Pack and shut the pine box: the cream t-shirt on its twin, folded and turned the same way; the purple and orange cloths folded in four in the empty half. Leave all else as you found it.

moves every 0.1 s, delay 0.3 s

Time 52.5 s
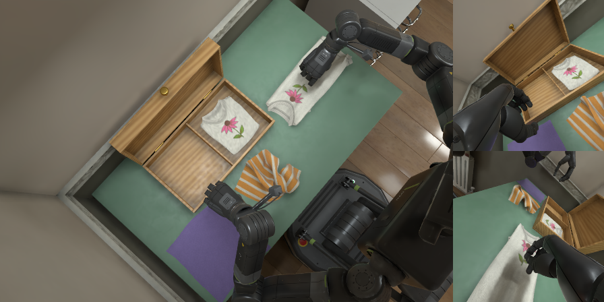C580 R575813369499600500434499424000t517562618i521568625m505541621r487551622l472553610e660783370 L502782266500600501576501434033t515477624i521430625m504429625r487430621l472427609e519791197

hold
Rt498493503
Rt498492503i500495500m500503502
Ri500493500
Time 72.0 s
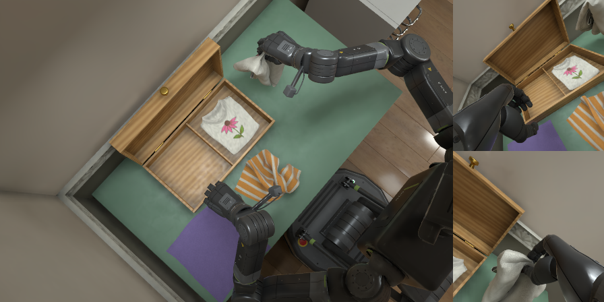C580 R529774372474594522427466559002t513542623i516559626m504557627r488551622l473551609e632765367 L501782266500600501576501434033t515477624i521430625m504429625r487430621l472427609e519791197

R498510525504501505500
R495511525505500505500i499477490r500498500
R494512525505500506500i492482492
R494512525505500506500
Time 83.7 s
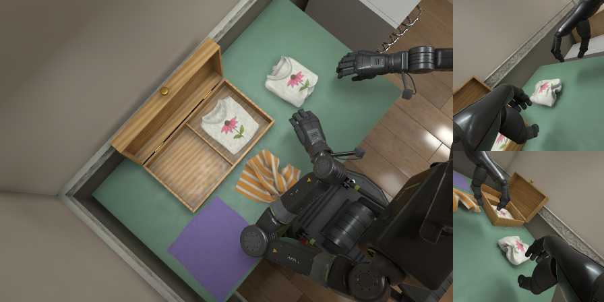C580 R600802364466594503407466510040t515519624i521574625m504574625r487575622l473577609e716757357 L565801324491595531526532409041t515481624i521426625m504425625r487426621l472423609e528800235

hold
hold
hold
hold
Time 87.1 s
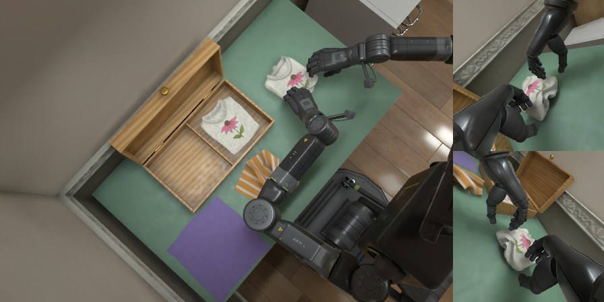C580 R579821372484599500401484499035t515522624i521572625m504572625r487573622l472575609e689771370 L563821346495599514534515407036t515478625i521428625m504428625r487427621l472425609e528784251

R499510499 L499509500
R499504500500500500500 L499504500
R500501499
hold
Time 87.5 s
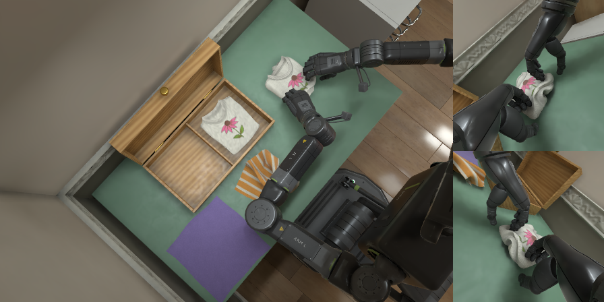C580 R579828372484599500401484500035t515522624i521572625m504572625r487573622l472575609e687774370 L563827347494599515534516407036t515479625i521428625m504428625r487427621l472425609e529787251

Li500499501
Ri501500501
R500500499t500504500i500496500m500495500r500494500l500495500 Lt500494500i500504500m500504500r500505500l500506500
R498500499 L499500500i500506500
R497500499i500495500m500495500r500494500l500495500 L499500501i500506500m500504501r500505500l500506500
R497500499t499503500i500496500m500495500r500494500l500495500 L499500502t500495500i500506500m500504501r500505500l500505500
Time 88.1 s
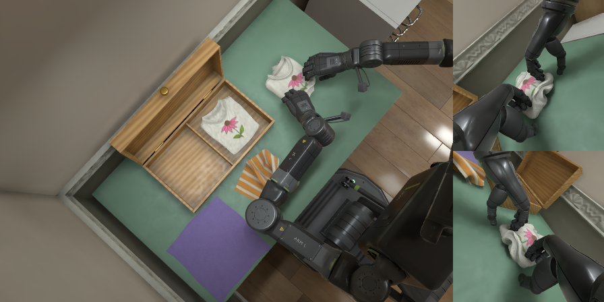C580 R579828372484599500401484499034t516522624i521571625m504571625r487571622l472574609e687774370 L563828347494599515534516407034t515477625i521429626m504429625r487428621l472426609e529787251

R497500499i500496500m500495500r500494500l500495500 L499500502t500495500i500507500m500505500r500504500l500505500
R497501499t500503500i500495500m500495500r500494500l500495500 L499500502i500507500m500506500r500505500l501505500
R497501499t500503500m500495500r500494500l500494500 L499500501t500495500i500507500m500506500r500505500l501505500
R498501499t500503500i500496500m500495500r500494500l500494500 L499501501t500495500i500508499m500506500r500505500l500505500
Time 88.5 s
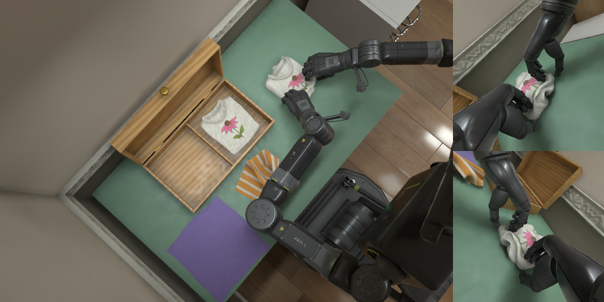C580 R577828372484599500401484499023t515527624i521566625m504564625r487563622l472567609e686774370 L562828348494599515534516407021t515470625i521435626m504435626r487435621l472434609e530787251

R498501499t500503500i500496500m500495500r500494500l500494500 L499501502t500495500i500509499m500506500r500505500l500505500
R497501499t500504500i500496500m500495499r500494500l500494500 L499501502t500494500i500509499m500506500r500505500l500505500
R497501499t500504500i500496500m500494499r500494500l500494500 L500501501t500493499i500502499m500506499r500505500l500505500
R497501499t500504500i500496500m500495500r500494499l501494500 L500501501t500492499m500507499r500505500l500505500
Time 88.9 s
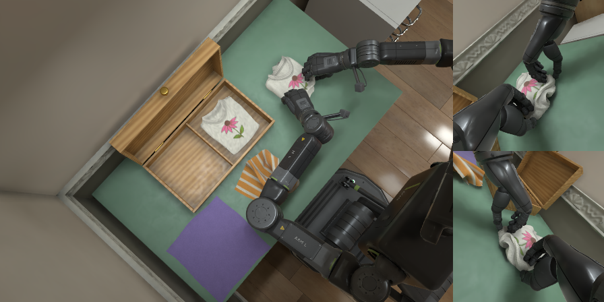C580 R576828372484599500401484499015t515530624i521561625m504558626r487556622l472559609e685775370 L562827349494599516534517407009t515466625i521442626m504442626r487441621l472441609e530787252

Rt500505500i500496500m500496500r500495499l501494500 L500501501t500492499m500506499r500505500l500505500
Rt500505500i500496500m500495500 Lt501493499m500506499r500505500l500505500
Rt500506500i500496500m500495500 Lm500504499r500504500
Rt501507500i500495500m500494500 Lt502484494i499508497m501504497r500503500
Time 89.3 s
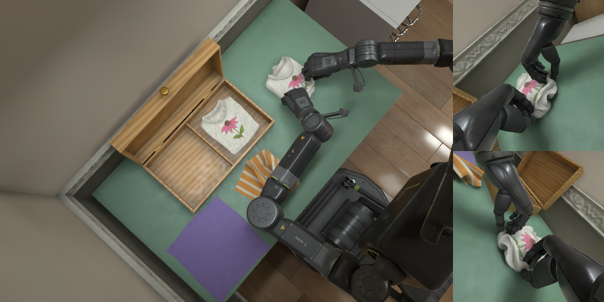C580 R575827372484599500401484499006t515533624i521556625m504553625r487548621l472552610e684775370 L562827350494599515534516407001t514461625i521443626m504448626r487448622l472447609e530787252

Rt501505499 Lt504471487i499515494m501507496r500502500
Rt502519494i499491497m501493497 Lt505463479i499521491m501509494
Rt504533486i498484493m502490494 Lm501509495
Rt506542479i498479490m502487492 Lt506467481i500521491m501505497
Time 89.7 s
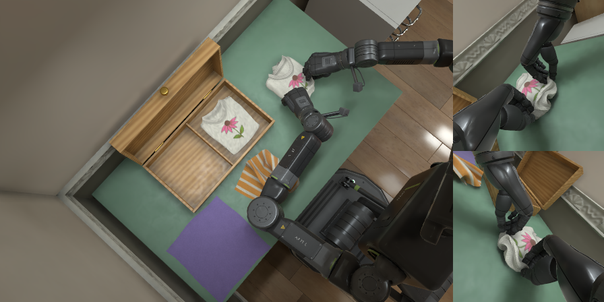C580 R575827372483599500401483500003t514534626i521553626m503550627r487547621l473549609e684775370 L562827350494599515534516407000t514458624i521443625m504451624r487452622l472450609e530787252

L499501499
hold
hold
Rt505535481m501494497
